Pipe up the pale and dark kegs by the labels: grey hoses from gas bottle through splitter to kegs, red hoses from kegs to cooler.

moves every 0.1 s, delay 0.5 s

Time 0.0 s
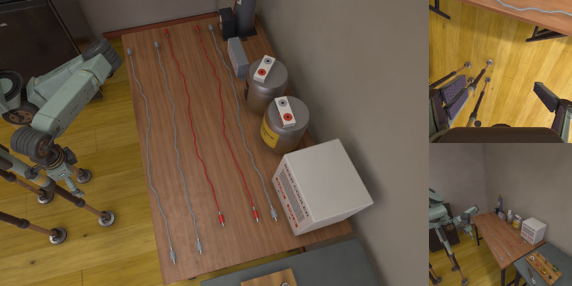C564 R392727335500600500547500412120e413687420

hold
B502498501
B506493502
B512487504
B518480506
B524474508
B528468510
B532464511
B535461512
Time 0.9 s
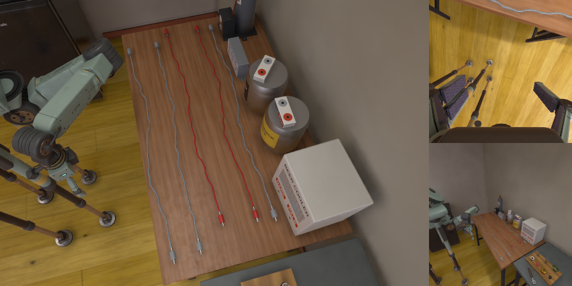C564 R394727334500600500548500412120e415687420

B536460512
B537459512
B537460512
B535462512
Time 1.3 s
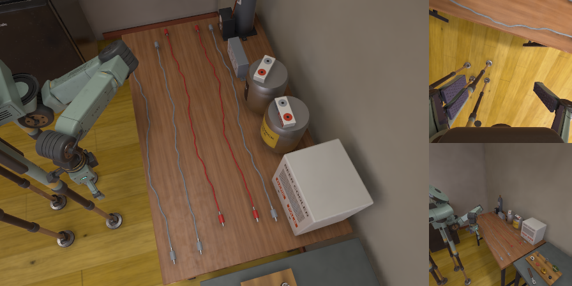C564 R410727332500600500550500413120e427687418

B532464512
B529467510
B524473508
B520478507
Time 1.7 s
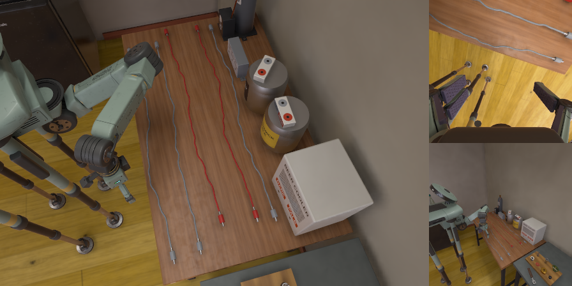C564 R430727329500600500552500415120e447687415

B514485505
B508491503
hold
hold
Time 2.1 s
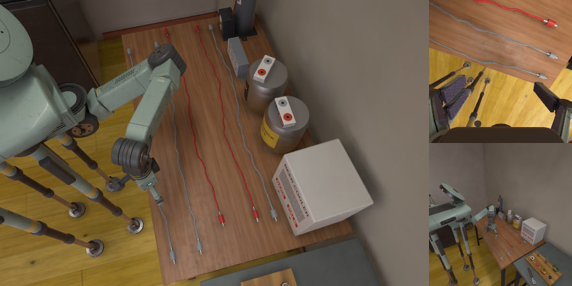C564 R453727327500600500556500417120e465687414

hold
hold
hold
R502499505500497502460
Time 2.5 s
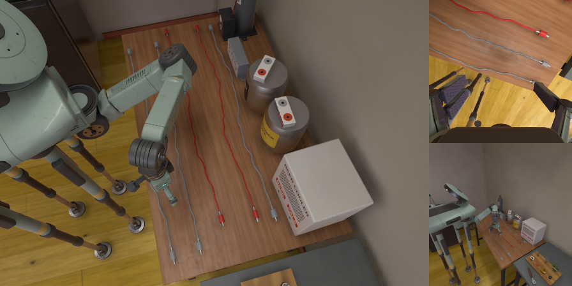C564 R461727327500600500557500418120e473687414

R505498512499493505460
R508497518497488508460
R508496521496484511460
R509492521492478516460
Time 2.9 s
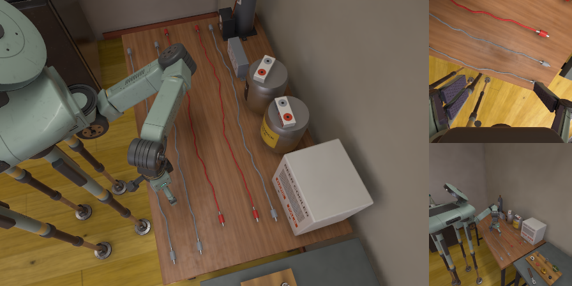C564 R461727327500600500557500418120e473687414

R509487519488474518460
R511482515485473519460
R512478509483472518460
R514475504483473517466
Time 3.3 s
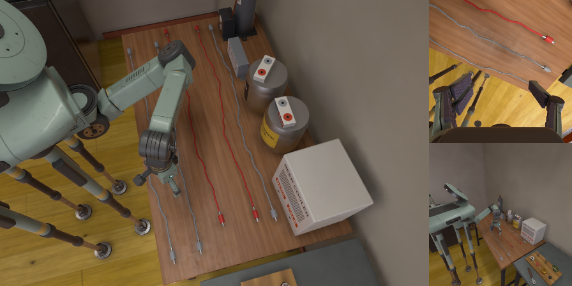C564 R463726332492600497566503425102e472690419

R517472502482473515500
R522468502480473515500
R526465503480473514500
R531463505480473514500
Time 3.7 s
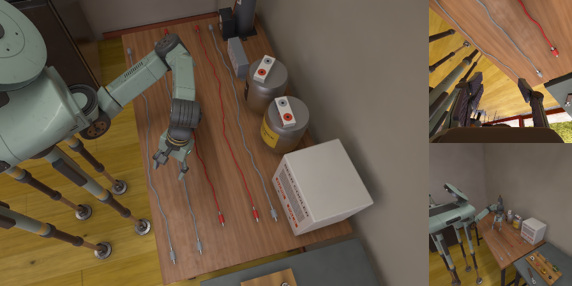C564 R467720339472592472587512453065e467699435

R534461507479473513500
R539460512479473513500
R542458517478473513500
R543458523478473512500
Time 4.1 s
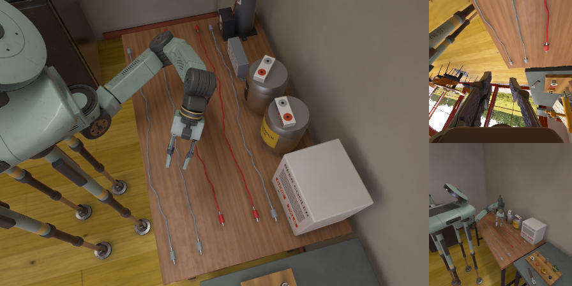C564 R474709340470575441595523482036e459708448

R546458530478473512500
R546461536478474512500
R546463540478474511500
R544466544478475510500
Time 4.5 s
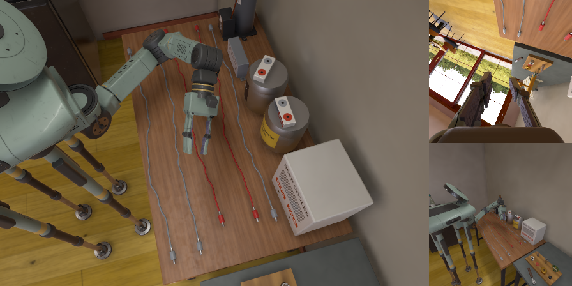C564 R491690344490545411589544512036e452714456

R543468550478476510500
R540473554478477509500
R539476558478477509500
R535480561478478508500
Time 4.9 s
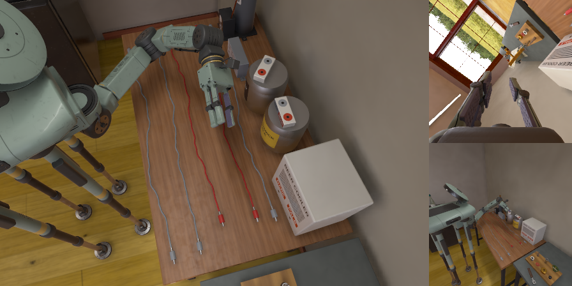C564 R510673357521516403571565526036e443717462

R533484564477479508500
R529489566477480507500
R526493567477481507500
R523497570477481508500
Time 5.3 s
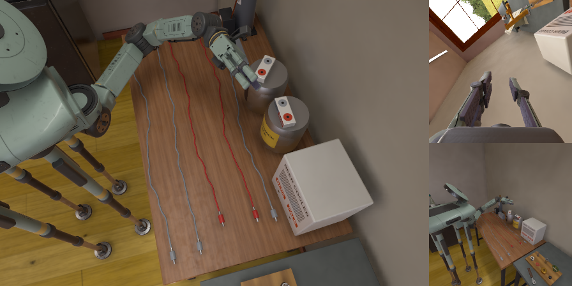C564 R528660379552492415551583523036e433717468

R519502570477482508500
R516506572477482509500
R513511570477483510500
R509515570477483511500
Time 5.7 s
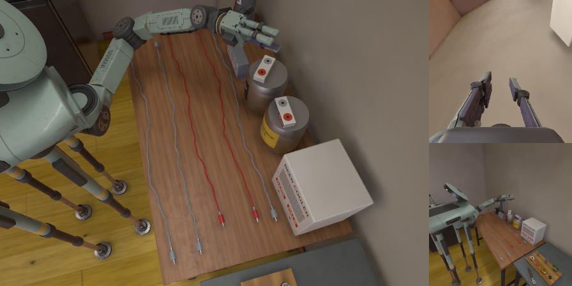C564 R541654406576475440536593506036e422714472

R506521570476482512500
R503527566476482514500
R500531564477482516500
R496529551481485514500
